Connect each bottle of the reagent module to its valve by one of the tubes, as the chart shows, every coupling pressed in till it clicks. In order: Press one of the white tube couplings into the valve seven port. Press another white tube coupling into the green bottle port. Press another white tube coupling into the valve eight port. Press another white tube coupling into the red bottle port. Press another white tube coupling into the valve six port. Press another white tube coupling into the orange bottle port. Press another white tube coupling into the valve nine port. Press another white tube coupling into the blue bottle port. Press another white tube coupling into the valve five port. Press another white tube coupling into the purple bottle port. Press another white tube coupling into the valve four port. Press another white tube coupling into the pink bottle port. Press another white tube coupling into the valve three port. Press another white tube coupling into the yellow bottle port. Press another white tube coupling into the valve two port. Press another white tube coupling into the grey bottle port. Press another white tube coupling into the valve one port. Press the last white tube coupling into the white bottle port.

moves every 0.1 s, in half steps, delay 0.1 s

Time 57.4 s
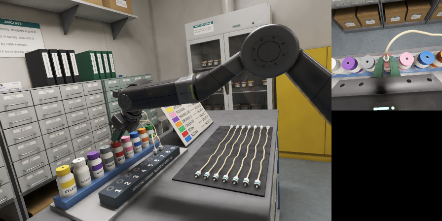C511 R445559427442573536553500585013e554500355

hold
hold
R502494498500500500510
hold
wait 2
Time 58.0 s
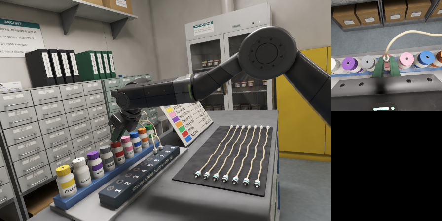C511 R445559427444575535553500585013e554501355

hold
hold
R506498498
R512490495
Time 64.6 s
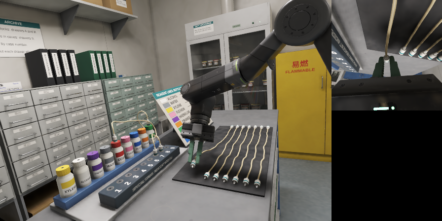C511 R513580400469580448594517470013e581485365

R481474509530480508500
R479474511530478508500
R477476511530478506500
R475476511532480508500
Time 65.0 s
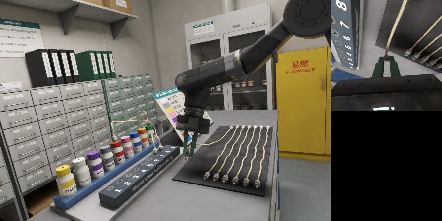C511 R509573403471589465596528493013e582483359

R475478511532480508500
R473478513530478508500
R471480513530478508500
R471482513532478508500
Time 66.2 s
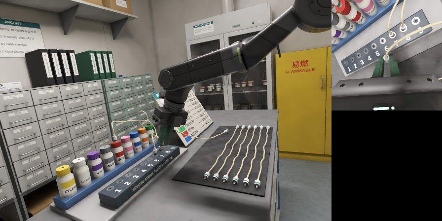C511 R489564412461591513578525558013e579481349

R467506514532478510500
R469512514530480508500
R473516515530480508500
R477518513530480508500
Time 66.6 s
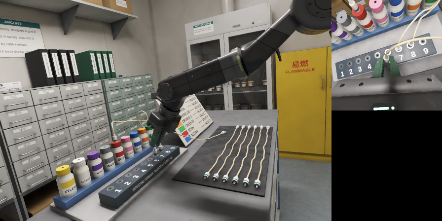C511 R482565415454585525567516573013e577482348

R481516511528480507500
R485512509520486505500
R492508506514492505500
hold
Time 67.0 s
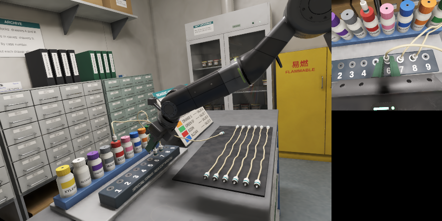C511 R476570418445576534554502584013e574483348

R500500498502498500500
hold
hold
R502498500
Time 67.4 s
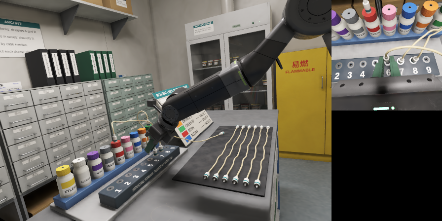C511 R476570418443574535553499585013e574483348

hold
R504498502
hold
hold
R502498500
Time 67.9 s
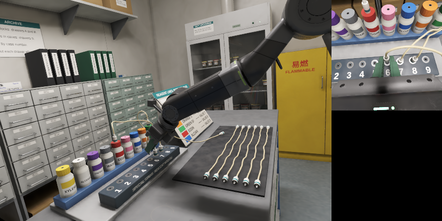C511 R476570419443575535553500585013e574483348

hold
hold
R502512498
R502524498
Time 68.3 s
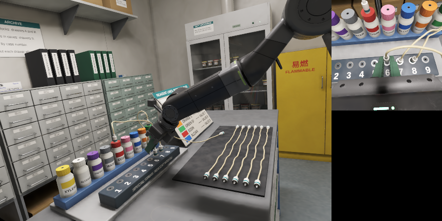C511 R476570419444575535553500585013e574483349

R500524498
R502520498
R502518498
R502522500500500500500
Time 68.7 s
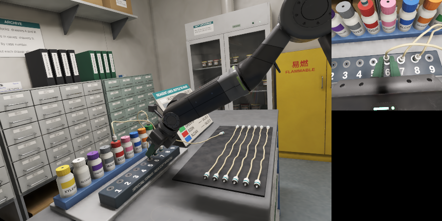C511 R476575419443574535553500585013e572485349

R504526500
R502530500
R502530500
R502520500
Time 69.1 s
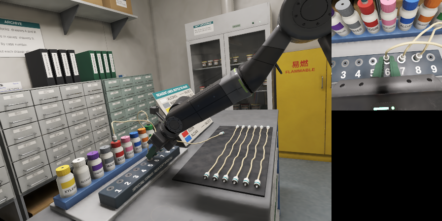C511 R476577419442573536552500585013e571485350

R502508500
R502496500
R502494500
hold
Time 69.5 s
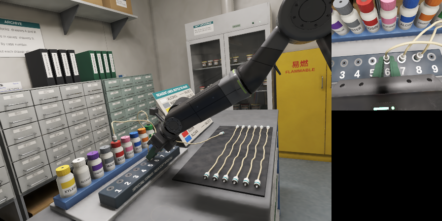C511 R476578419443574535553500585013e571485350

hold
R502494500500500502510
hold
R502494500502500500500
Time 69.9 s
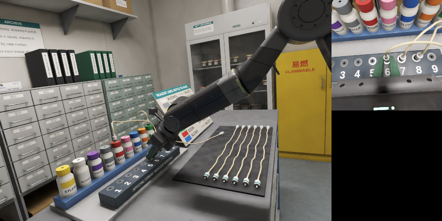C511 R476578419443575535553500585013e571485350

hold
hold
R504500498
R506496496
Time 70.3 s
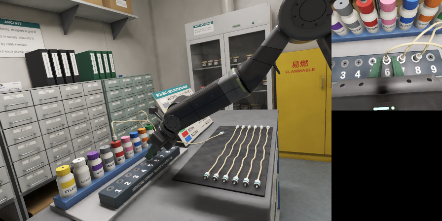C511 R476577419443574535553500585023e572485350

R512488497
R522478495500498496500
R536466496501494490500
R550462503501490482500
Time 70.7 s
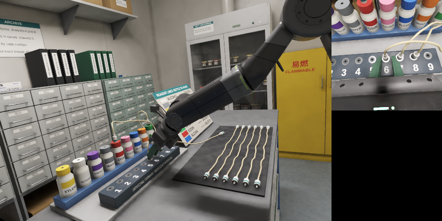C511 R478575418444575535552499585023e574483349

R557464511501486476500
R559470519500484470500
R559476527500482468500
R558482533502482468500
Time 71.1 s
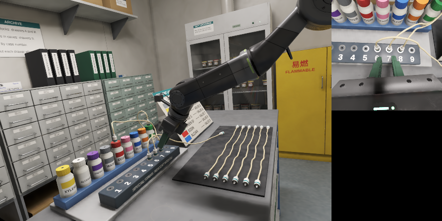C511 R490567421454583531542490590023e581480348

R558486537502482468500
R558490541502482466500
R558494545502482466500
R556496547502482468500
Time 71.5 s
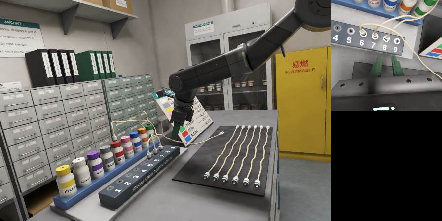C511 R502564429471592527526481595023e582480352

R556498547502482468500
R554500547502482468500
R552500547502482468500
R552502549504482468500
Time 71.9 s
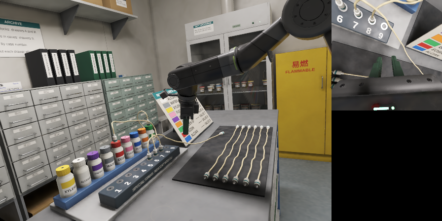C511 R514564439490596525507476597023e580484359

R551504551504482468500
R551504551502482468500
R549506551502482468500
R549506551504482468500
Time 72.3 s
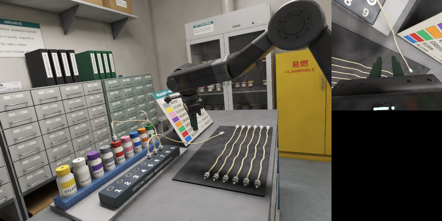C511 R525565451510596526487475596023e576489366

R549508551504482468500
R547508553504482468500
R547510553502482468500
R545512550502482468500
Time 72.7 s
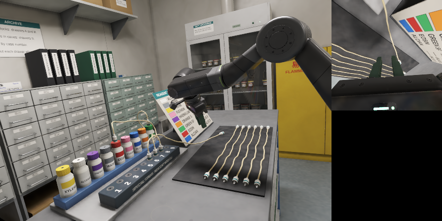C511 R535567462528591531468478592023e573495373

R545514550504482468500
R543516550504482468500
R543518550504482468500
R542522548504482468500
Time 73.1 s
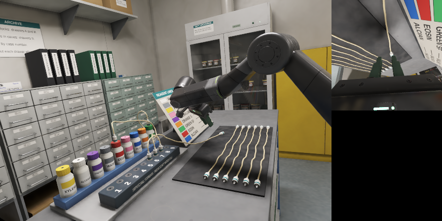C511 R545570474545582537452487587023e570501380

R538524542502484470500
R530524534501486474500
R521518521503490482500
R512510509503494490500
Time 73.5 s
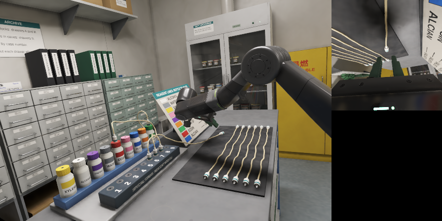C511 R553576484556570544440498580023e569508386

hold
hold
R500498498
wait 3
R500498494
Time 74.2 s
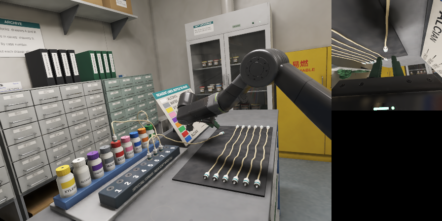C511 R554577485558567546438500578023e569509387

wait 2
R500498498
hold
R502498500
R516504509500502500500
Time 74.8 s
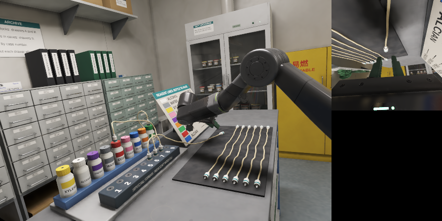C511 R554577485558567546438500578023e569508387

R529512518500506500500
R537524522500508500500
R537532522500508500500
R525534515500506500500
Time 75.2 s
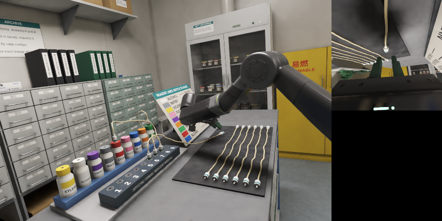C511 R559580489560567544441500581023e570511390

R512532505
R502524498
R502516496
R500508498
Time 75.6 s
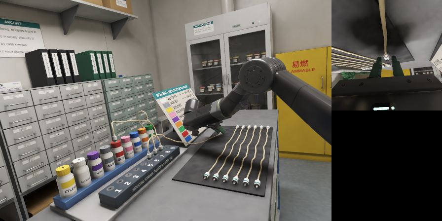C511 R562587491561567542443500582023e570514393

R500500498
hold
R500496498500500500477
R500498498
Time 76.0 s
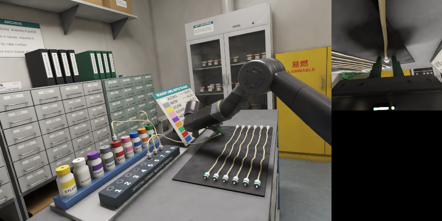C511 R562589491561567542443500582023e570515394

hold
hold
hold
hold
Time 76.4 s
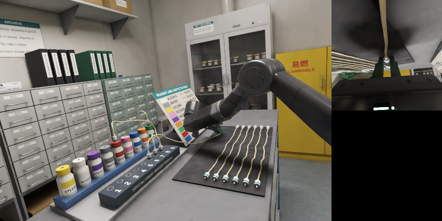C511 R562589491561567542443500582014e570515394

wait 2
R498484496502502504500
R494470494502504508500
R485454489499510516500
R475444487499514524500
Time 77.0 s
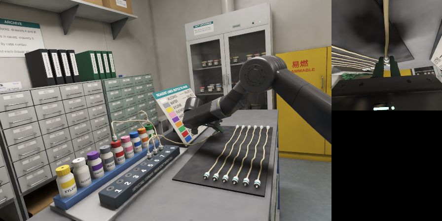C511 R561585490559570541445498583014e571513393

R463438482500516530500
R455442478500518532500
R447448475498518534500
R443452473498518534500
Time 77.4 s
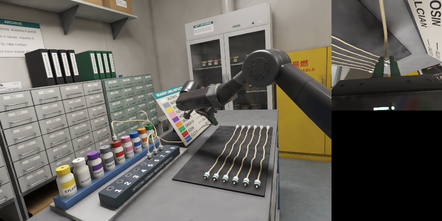C511 R552572487547582534458487590014e571509390

R439456471500518534500
R435460471500518534500
R433462470498518534500
R431464472498518534500
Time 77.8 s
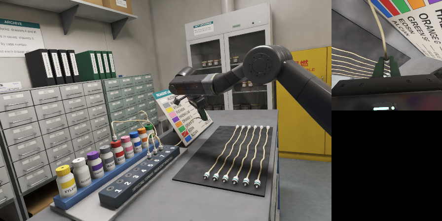C511 R539564481529592528475479594014e571507386

R429468472500518534500
R427470470500518534500
R427472470498518534500
R427474472498518534500
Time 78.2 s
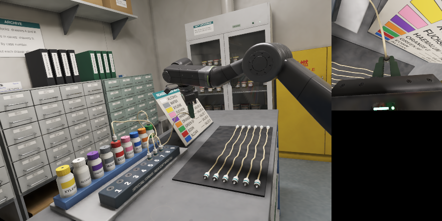C511 R523557475508596525494475597014e569505384

R425476472500518534500
R425476472500518534500
R425478472500518534500
R423480474500518534500
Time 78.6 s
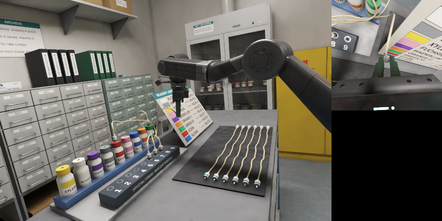C511 R507552469488596525514477596014e568503380

R423484474500518534500
R423486476498516534500
R421488476498516534500
R421490478500518534500
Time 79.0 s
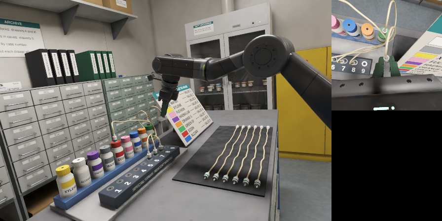C511 R489549464468591526531484594014e566501376

R423494480500518534500
R427500484500518532500
R436508491500516530500
R446514495501512526500
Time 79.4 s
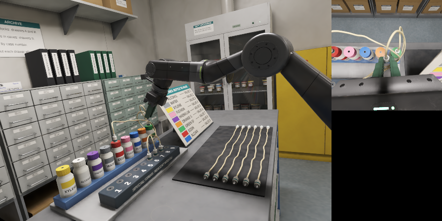C511 R473549460451581532547494588014e564501372

R464512500501508518500
R480510501501506512500
R492504500
hold
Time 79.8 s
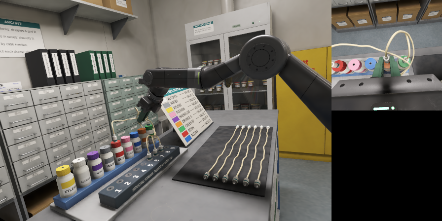C511 R466552460443574535553500585014e562502372

hold
R502510498
R502522498
R502526498
R502520498
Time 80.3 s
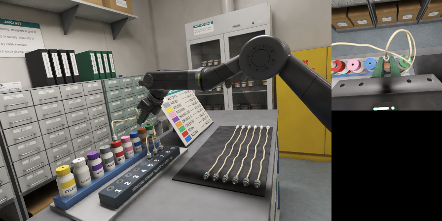C511 R465554460443574535552500585014e562502372

R504518498
R504522496
R504528496
R502532496
